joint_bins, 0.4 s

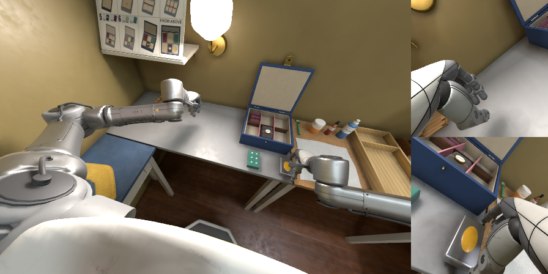R joints 50 74 -90 134 13 -68 103, 512 -277 28, 1 0 -100, 99 -11 1, 73, tips 9 -10 133, 16 112 134, 7 47 80, -11 43 71. L joints 44 60 -55 124 31 -72 67, 633 222 133, 10 -1 -99, -99 12 -10, 17, tips 16 -34 134, 26 -67 136, 7 -67 135, -11 -43 71. Torso joints 692. Base. Camera 128 21 605, 60 18 -78, 28 -96 0

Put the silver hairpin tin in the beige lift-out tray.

128 128 128 128 128 128 128 125 129 141 129 129 114 129 128 128 127 128 128 128 128 128 128 128 128 128 128 43 128 128 128 128 128 128 128 128 128 128 128 128 128 128 128 128
